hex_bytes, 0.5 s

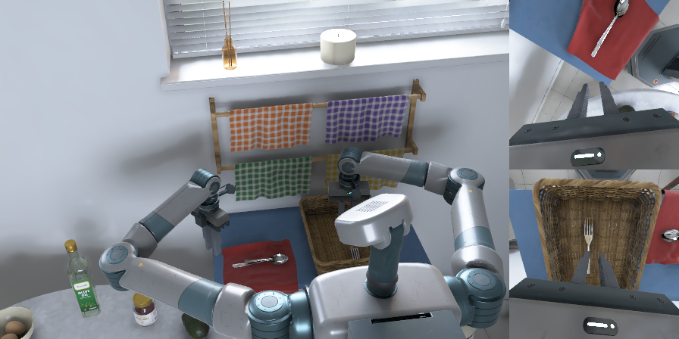R 249 1266 1430, 0 100 0, -100 0 2, 22. L -189 1233 1300, 0 100 0, 71 0 -70, 26. Base. Camera 1364, -3 58 81, 100 5 0

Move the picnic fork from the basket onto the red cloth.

7D876FAA480A7F06E8D35800800800800800800CB9800800800
